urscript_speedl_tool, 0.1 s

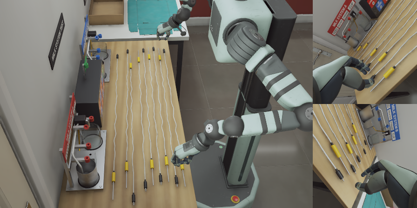R 42 966 1572, -4 94 33, -100 -2 -9, 11, tips 13 22 105, 13 55 106, 5 37 63, -8 33 55. L 104 965 726, 1 100 -2, 100 -1 8, 21, tips 13 -22 104, 20 -56 106, 5 -56 105, -9 -34 55. Base. Camera 1039, 1 68 73, 100 -1 0

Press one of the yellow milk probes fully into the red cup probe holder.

speedl(in_tool([0.099, -0.018, 0.092, 0.00, 0.00, 0.00]), a=5) # right
rq_move(220) # right
set_thumb([0.000, 0.000, 0.000]) # right
set_index([0.000, 0.000, 0.000]) # right
set_middle([0.000, 0.000, 0.000]) # right
set_ring([0.000, 0.000, 0.000]) # right
speedl(in_tool([0.090, 0.018, 0.109, -0.01, 0.00, 0.09]), a=5) # left
rq_move(189) # left
set_thumb([0.000, 0.000, 0.000]) # left
set_index([0.000, 0.000, 0.000]) # left
set_middle([0.000, 0.000, 0.000]) # left
set_ring([0.000, 0.000, 0.000]) # left
set_base([0.000, 0.000, 0.00])
